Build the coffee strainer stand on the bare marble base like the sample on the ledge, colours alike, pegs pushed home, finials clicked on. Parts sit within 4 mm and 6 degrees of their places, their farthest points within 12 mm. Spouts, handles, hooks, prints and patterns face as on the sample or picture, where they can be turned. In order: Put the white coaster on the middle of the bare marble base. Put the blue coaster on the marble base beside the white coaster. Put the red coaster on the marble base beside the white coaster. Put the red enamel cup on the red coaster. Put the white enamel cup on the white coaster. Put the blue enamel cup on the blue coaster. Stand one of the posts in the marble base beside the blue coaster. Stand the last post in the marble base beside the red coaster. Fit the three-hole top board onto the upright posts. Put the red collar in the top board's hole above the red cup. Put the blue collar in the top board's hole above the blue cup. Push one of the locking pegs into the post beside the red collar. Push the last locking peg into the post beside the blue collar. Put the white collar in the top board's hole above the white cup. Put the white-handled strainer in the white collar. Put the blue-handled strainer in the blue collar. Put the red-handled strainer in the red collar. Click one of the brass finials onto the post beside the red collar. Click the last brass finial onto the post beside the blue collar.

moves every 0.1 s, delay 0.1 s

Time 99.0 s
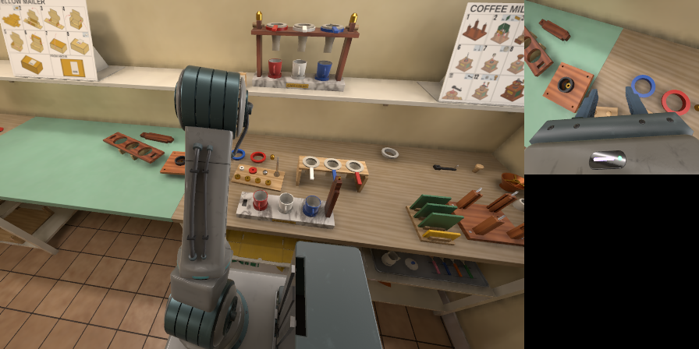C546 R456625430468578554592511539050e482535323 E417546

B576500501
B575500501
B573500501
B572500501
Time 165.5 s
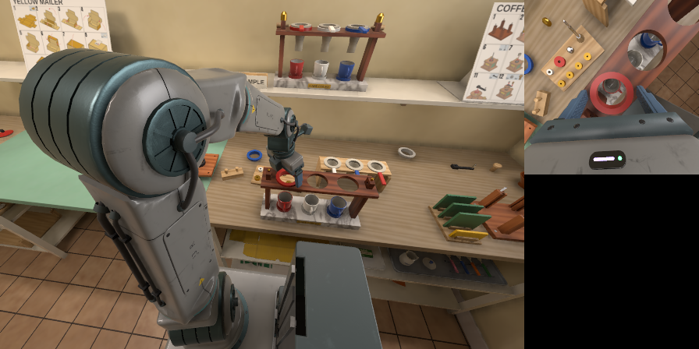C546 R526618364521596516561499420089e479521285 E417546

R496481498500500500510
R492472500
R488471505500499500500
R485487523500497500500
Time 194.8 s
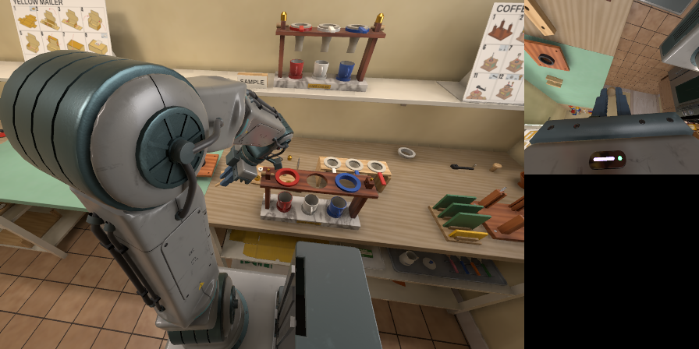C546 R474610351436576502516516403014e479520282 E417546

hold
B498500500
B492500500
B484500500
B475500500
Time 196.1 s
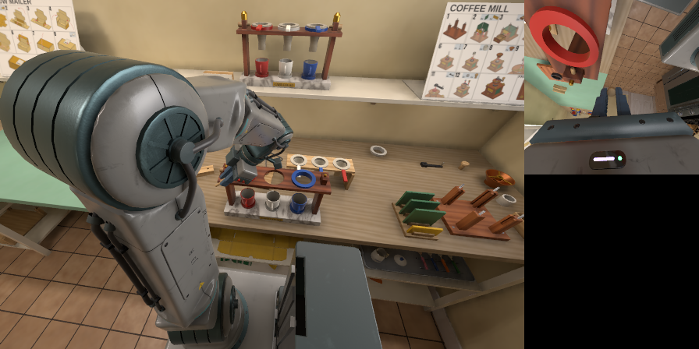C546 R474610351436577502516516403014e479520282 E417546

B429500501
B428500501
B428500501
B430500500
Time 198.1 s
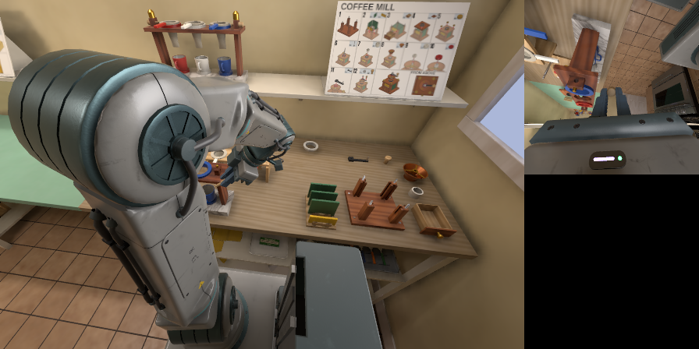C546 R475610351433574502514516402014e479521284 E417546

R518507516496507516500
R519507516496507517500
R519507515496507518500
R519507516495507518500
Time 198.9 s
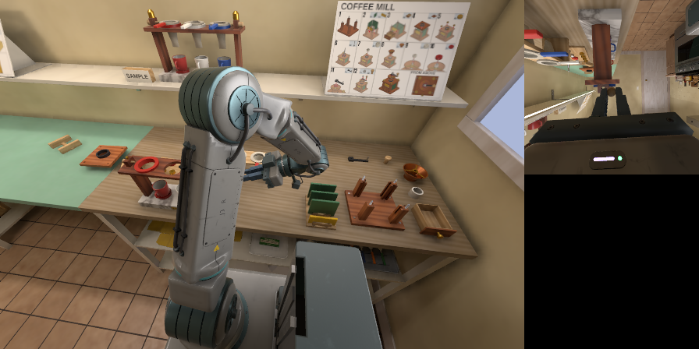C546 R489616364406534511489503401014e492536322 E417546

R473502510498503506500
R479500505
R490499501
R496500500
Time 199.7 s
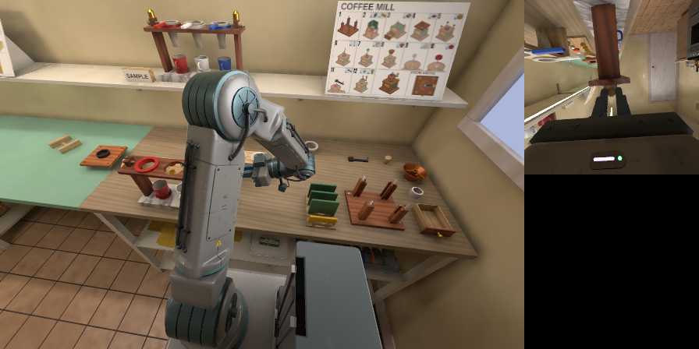C546 R480617368405526514486500401014e490536323 E417546

R492498505500498501500
R491499504
R491499502500499499500
R491498501500500497500
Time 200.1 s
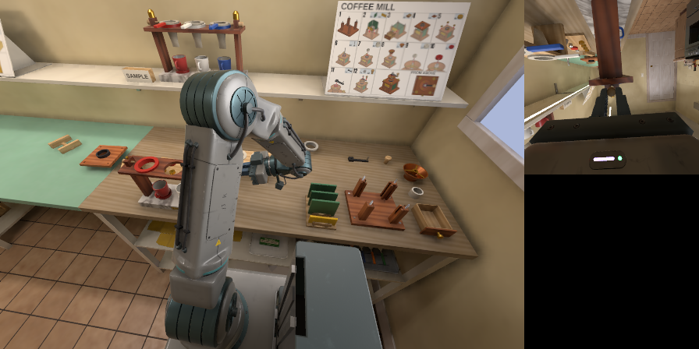C546 R476616370404526512488500401014e488536324 E417546

R490498501500500495500
R489498501499500495500
R488498501499500495500
R487499501500500496500
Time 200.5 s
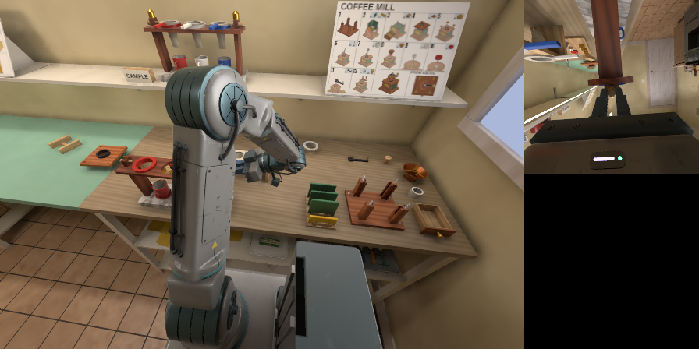C546 R472616370406533512488500401014e485533320 E417546

R486499501500500497500
R485500502499500498500
R484501502499499498500
R482501502
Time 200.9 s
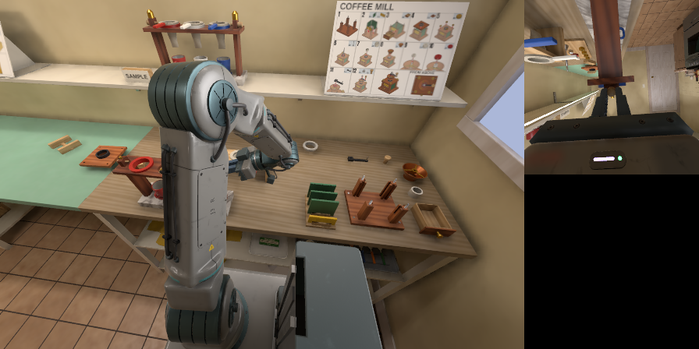C546 R468615371408538511487499401014e482531317 E417546

R481502502
R481502502500500500500
R483501502
R487501501
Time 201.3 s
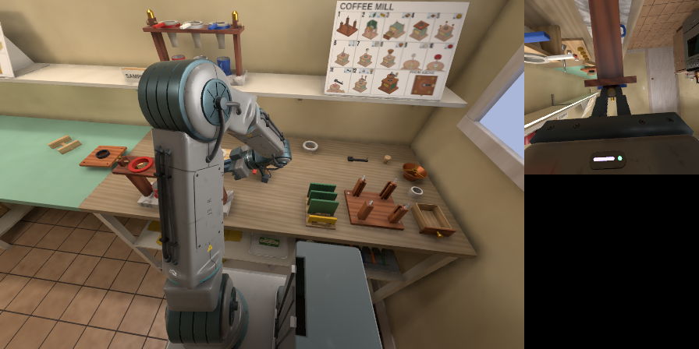C546 R463616371409540511488499401014e480530315 E417546

hold
hold
hold
R499500500501499503500
R505499499501499505500
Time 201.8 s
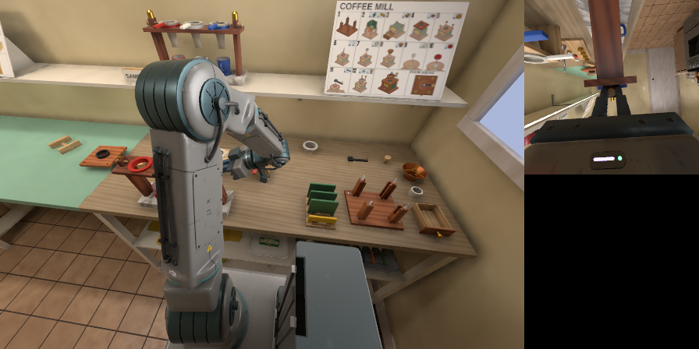C546 R462616371409540512487500401014e480530315 E417546

R509499499501500507500
R510499498501500507500
R510500498501500506500
R510500499500500505500
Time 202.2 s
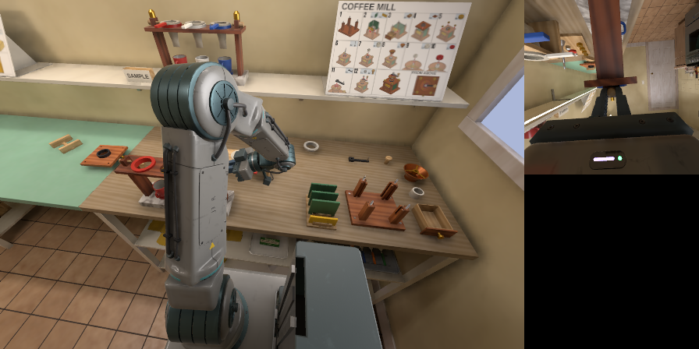C546 R466616371406533512487500401014e483532319 E417546

R510500499500500505500
R508500499501500504500
R505500500
R502500500500500500500
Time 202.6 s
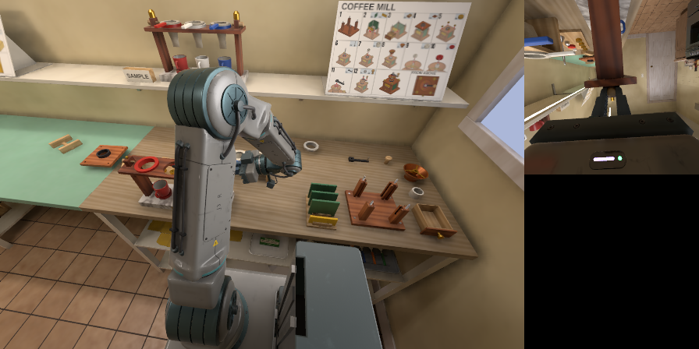C546 R470616370404525512488500401014e486535322 E417546

hold
hold
R500500500500500500516
hold
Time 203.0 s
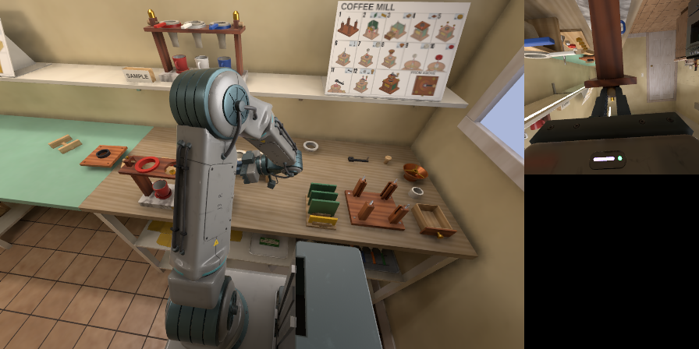C546 R470616370404525512488500401015e486535323 E417546

hold
hold
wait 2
R508498499
R519495498500500500540
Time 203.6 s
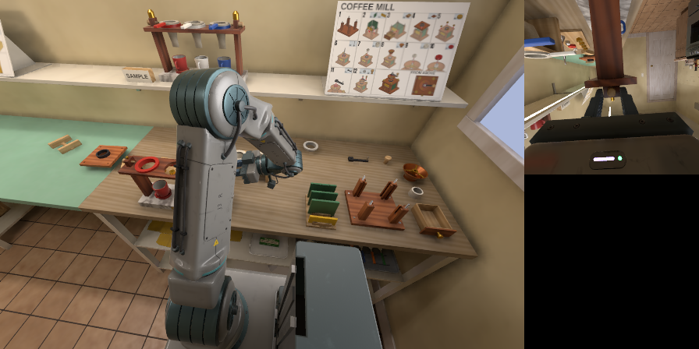C546 R471616370404525512488500401030e486535323 E417546

R533494499501499498540
R541495502502497496540
R540500511505495491529
R535507519508494487500
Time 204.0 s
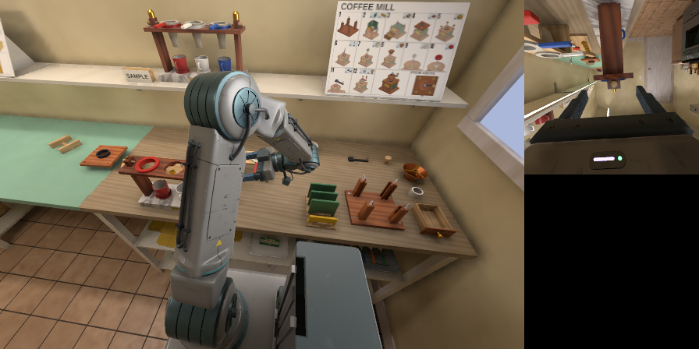C546 R485614371405529510490503400099e490536324 E417546

R528511522509493485500
R525512523509493485500
R523512524509493485500
R523512524508493485500
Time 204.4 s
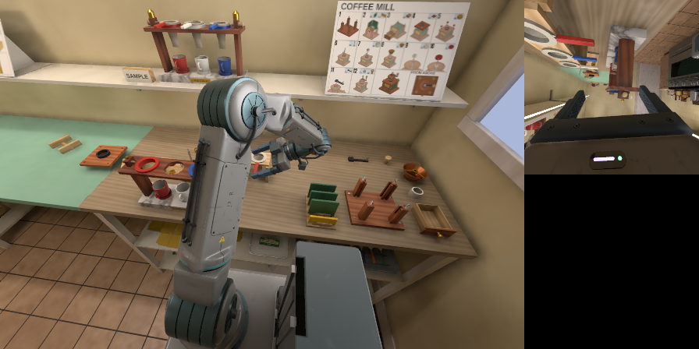C546 R497618380412548506503517401099e493541329 E417546

R523512525508493485500
R523512525509493485500
R524512524509493485500
R524512524509493484500
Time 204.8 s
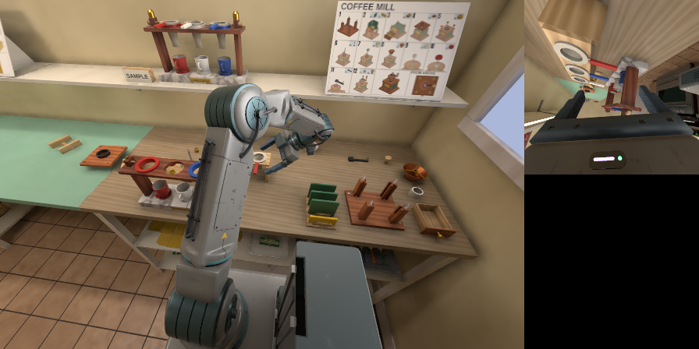C546 R508624392426567504520528406099e494546335 E417546

R524512525509493484500
R524511526509493485500
R525511525509493485500
R525511525509493485500
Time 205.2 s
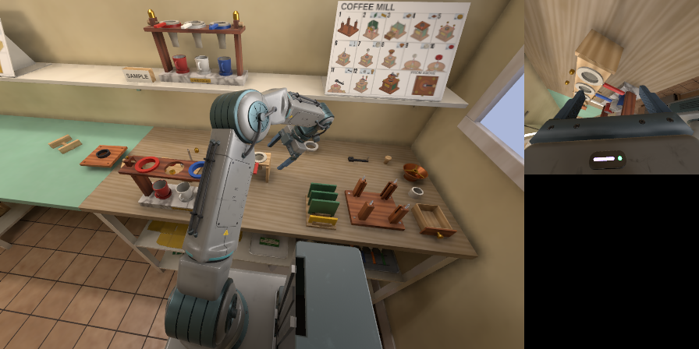C546 R518628402441580506535532412099e495550339 E417546

R524511525509493485500
R525510526509493485500
R525510525509493484500
R525510525509493484500
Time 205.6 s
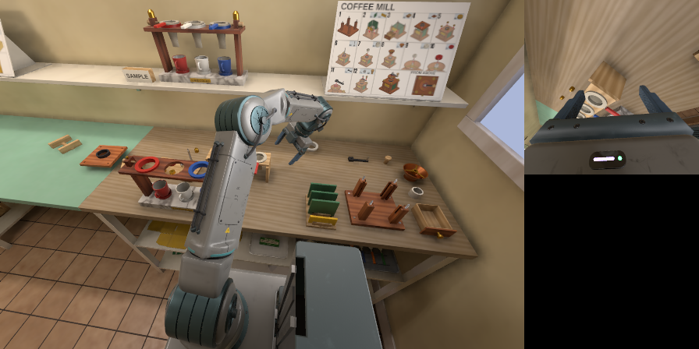C546 R530634414461591513553534422099e495556344 E417546

R524509526509493485500
R525509527509492485500
R525510526509492484500
R524509526509493484500
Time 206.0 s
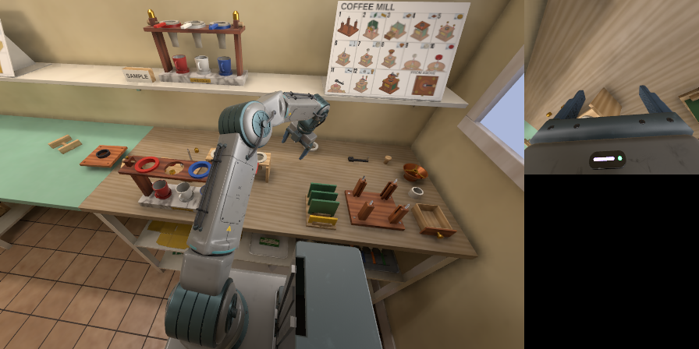C546 R540638425480596522569529433099e496561348 E417546

R524508526509493485500
R525508526509493485500
R525509527509493485500
R524509527509493485500
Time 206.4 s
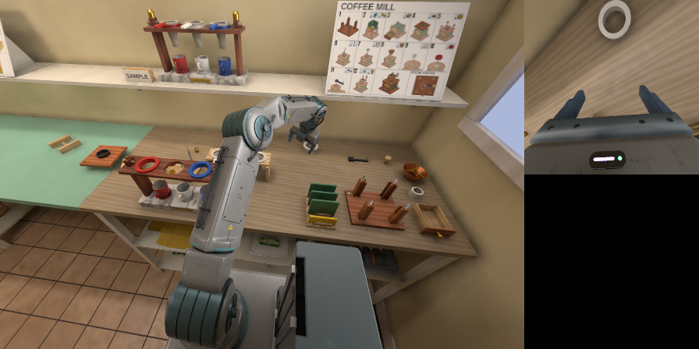C546 R551641436499594533581520444099e497566351 E417546

R525508527509493485500
R525508526509493485500
R525510528509493485500
R524514530509493485500
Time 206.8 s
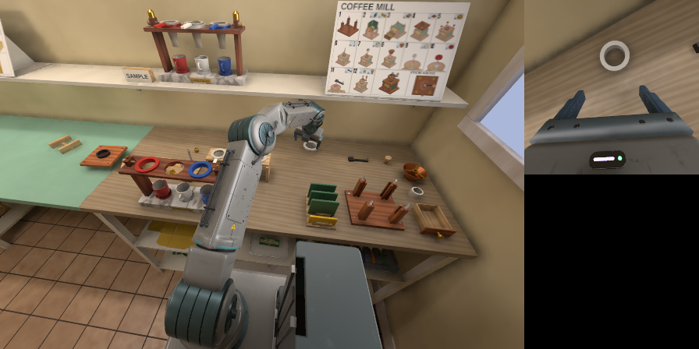C546 R560644446513589544588510454099e499571354 E417546

R521522530507495489500
R518528528505497493500
R512526521
R506519513501499499500
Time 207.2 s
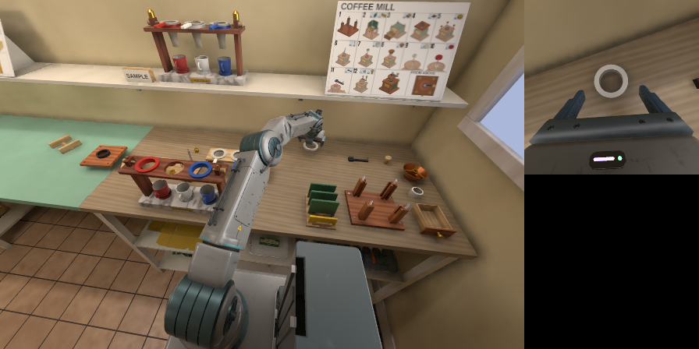C546 R569654459522582552592500461099e505585358 E417546

R502509506
hold
hold
hold
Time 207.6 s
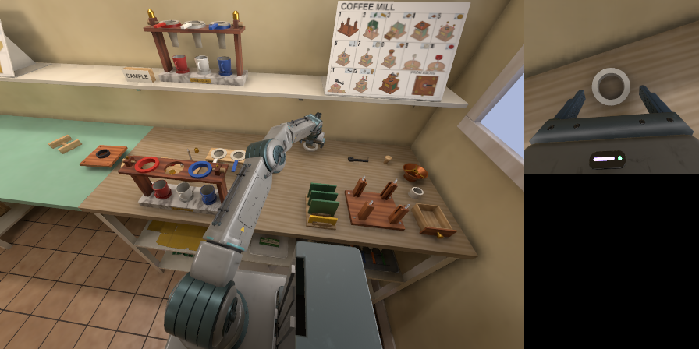C546 R570658461522582553592500461099e508593359 E417546

R502503506
R503508512501501500500
R504512512
R503511509
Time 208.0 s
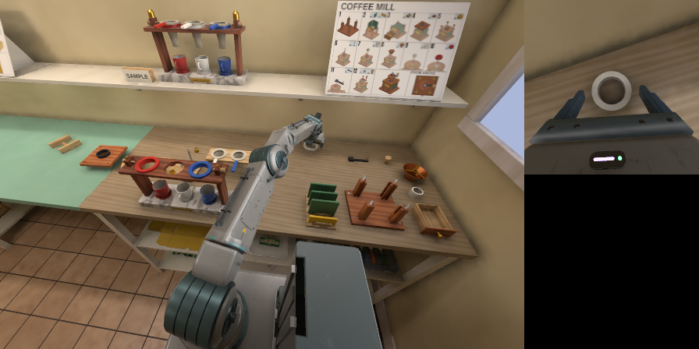C546 R571660464522582553592500460099e510599359 E417546

R502507504
hold
R499500501
hold
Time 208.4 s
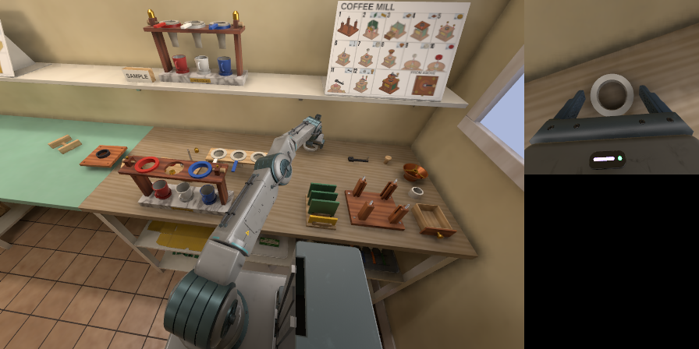C546 R571662466523582553592501460099e514607359 E417546

hold
R500499499500500499460
R500499499500500499460
R499499500500500500460
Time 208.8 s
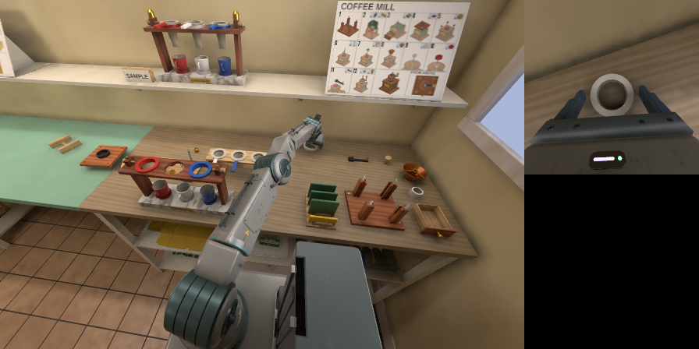C546 R571662466523582553592500460082e513606359 E417546

R500500500500500500490
R500499500500500500490
R499491500500499500490
R499481498
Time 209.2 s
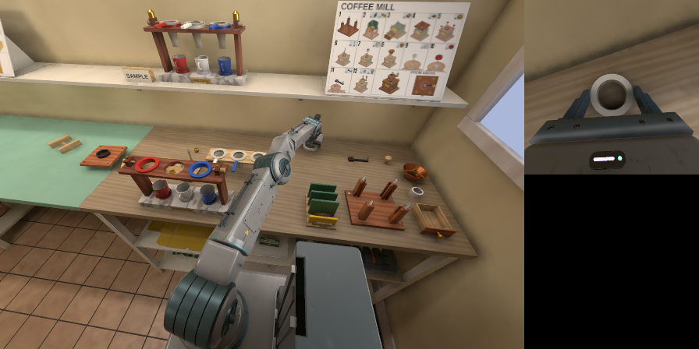C546 R571662466523582553592500460079e513606359 E417546

R494475492500500500500
R486474486
R481473481
R477470475
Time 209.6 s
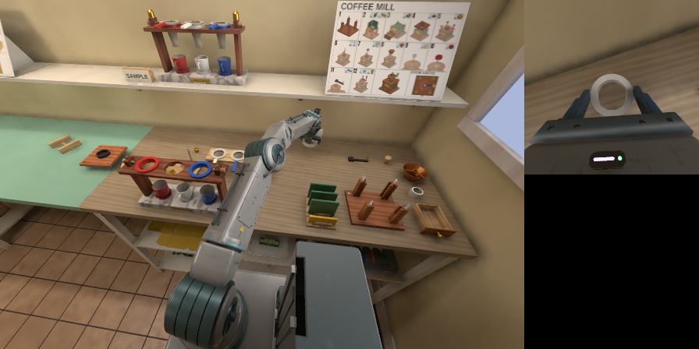C546 R567652462523581554592500461079e507592359 E417546

R472467470e464441484
R468465467
R468466466
R470466467
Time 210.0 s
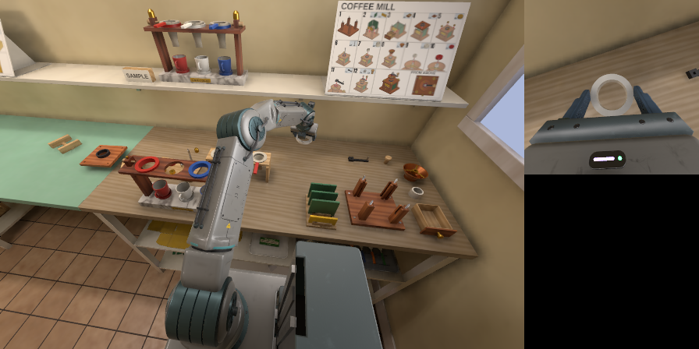C546 R555638450523581554592500461079e493567353 E417546

R470466468
R469466468
R469466467
R468467467
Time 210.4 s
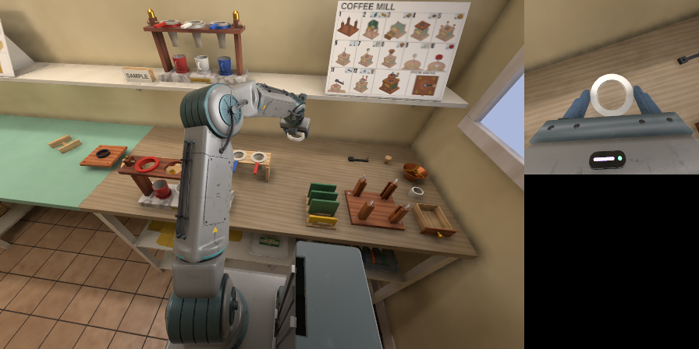C546 R540622434523581554592500461079e478544336 E417546

R466469468
R463473468
R461477468
R458481468
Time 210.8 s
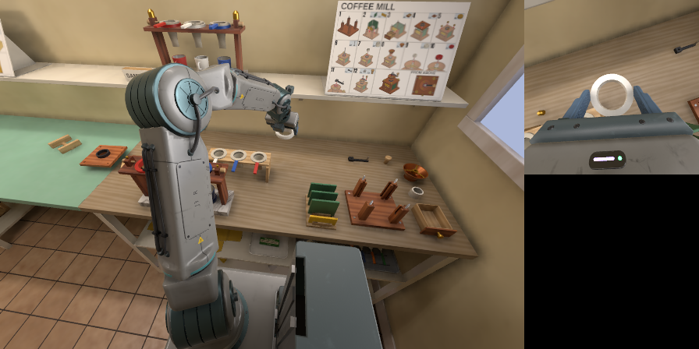C546 R526611422523581553592500461079e470535323 E417546

R456485469
R455489470
R454493470
R453497471e493488459
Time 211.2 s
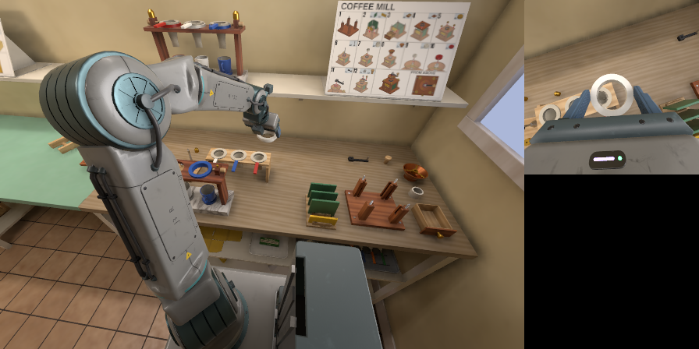C546 R507606409523582553592500461079e462526305 E417546

R452499472e504489460
R453499473e515490463
R454499474e529491468
R453501475e542493476
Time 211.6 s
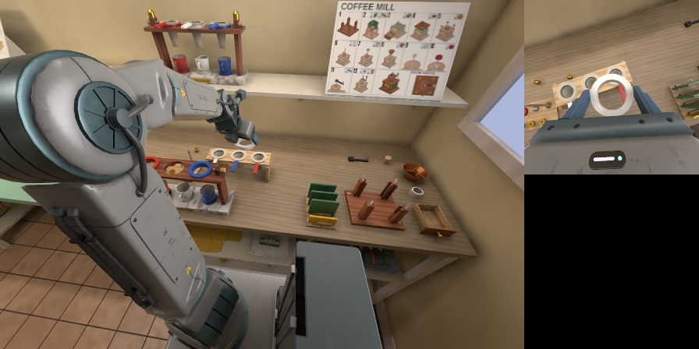C546 R487606397523582553592499461079e463522288 E417546

R451501476
R450500478
R448500480
R447501482
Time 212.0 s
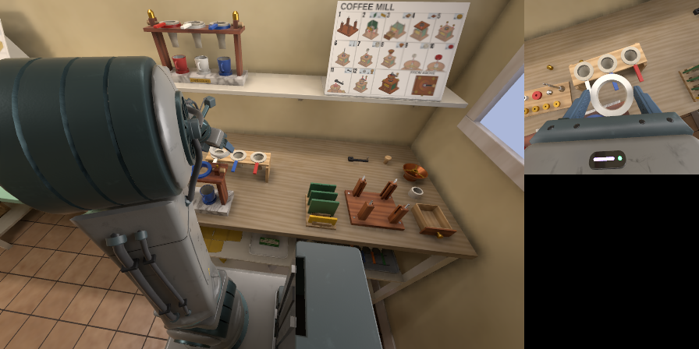C546 R466606387523582553592499461079e478520281 E417546

R446501484
R445501485
R445501487
R449504488500499500500
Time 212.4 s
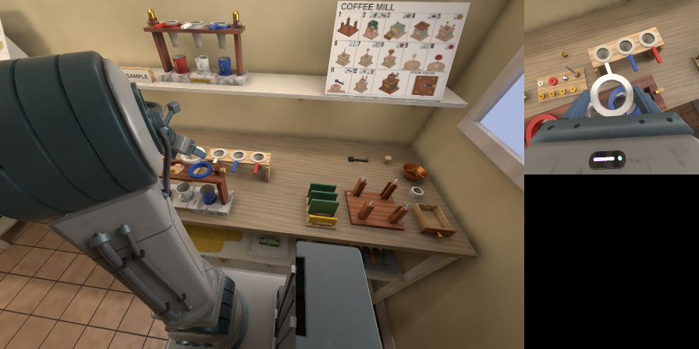C546 R443606380523582553592499461079e471520280 E417546

R455507490
R471512493
R488515497
R498511500
